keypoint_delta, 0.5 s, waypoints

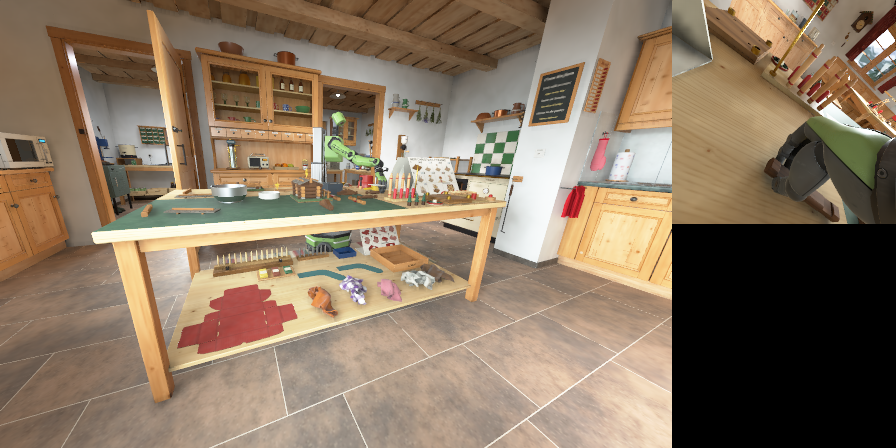R 337 209 1647, -9 100 -2, 21 0 -98, 15, tips 16 30 124, 24 60 125, 7 60 126, -10 43 55. Base. Camera 988, 1 27 96, 100 -2 0

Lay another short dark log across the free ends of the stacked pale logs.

R498499505505501486497501514t502516495i498492497m499492497r500499501 B500500500
